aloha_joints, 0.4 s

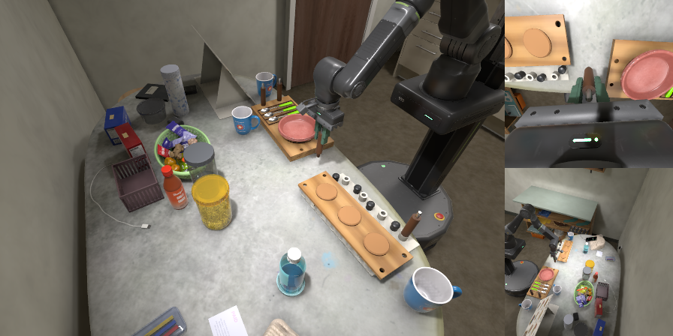R joints -7 51 83 0 46 -1, 589 0 142, -1 0 -100, 13 -99 -1, 21. Torso joints 514. Base. Camera 1053 553 748, -25 -64 -73, -91 41 -5
[-0.121, 0.889, 1.455, 0.007, 0.802, -0.012, 0.19, 0.514, 0.000, 0.000, 0.000]

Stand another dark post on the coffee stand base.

[0.019, 0.945, 1.388, -0.005, 0.813, -0.013, 0.00, 0.514, 0.000, 0.000, 0.000]
